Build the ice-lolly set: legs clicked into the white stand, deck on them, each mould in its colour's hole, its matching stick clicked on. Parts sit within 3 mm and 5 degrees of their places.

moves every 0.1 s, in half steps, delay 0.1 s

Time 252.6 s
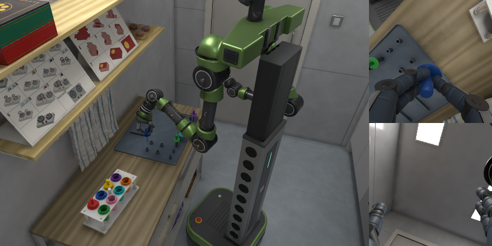C540 R554695645485402513576481438126t500425646i512574647m488574647e642735574 L444778562502600503413503452003t500509645i512491647m488488646e524755526

L427492383498466500500
L427492383498466500500
L427492383498466500500
L427492385498466500500
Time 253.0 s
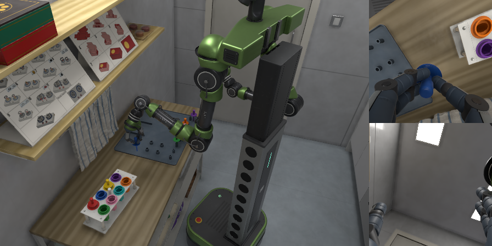C540 R554695645485402513576481438126t500425646i512574647m488574647e642735574 L433777545502600503423503437003t500509645i512491647m488488646e520755527

L427492385498466500500
L427492385498464500500
L429492385498464500500
L429494385498466500500
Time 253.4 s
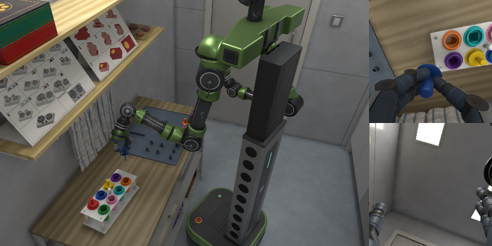C540 R553695645485402513576481438126t500425646i512574647m488574647e642735574 L421776525502600503437504422003t500509645i512491647m488488646e509753526

L429496385498466500500
L429502385498466502500
L431510385498466502500
L434528392500468500500
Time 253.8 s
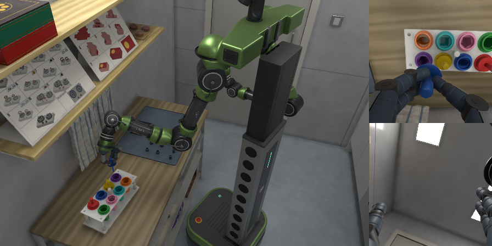C540 R553695645485402513576481438126t500425646i512574647m488574647e642735574 L408776505502600503454504411003t500509645i512491647m488488646e496749523

L441544400500470500500
L458556429500478500500
L475558455498486502500
L490542481
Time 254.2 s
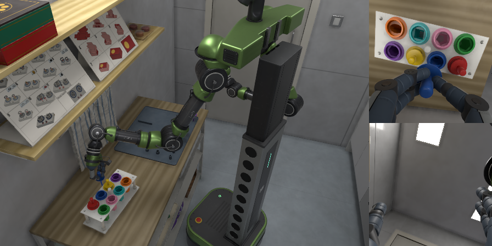C540 R553695645485402512576481438126t500425646i512574647m488574647e642735574 L397784487502600504472504404003t500509645i512491647m488488646e484744516

hold
hold
L504500502
hold
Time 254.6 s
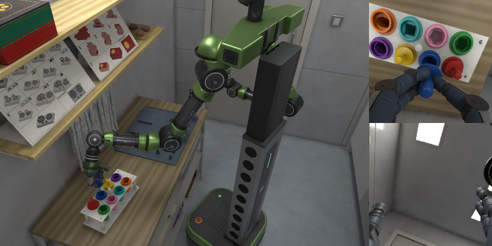C540 R553695645485402513576481438126t500425646i512574647m488574647e642735574 L396788485502600503473503404003t500509645i512491647m488488646e484744516

hold
hold
L504496502
L505496505
hold
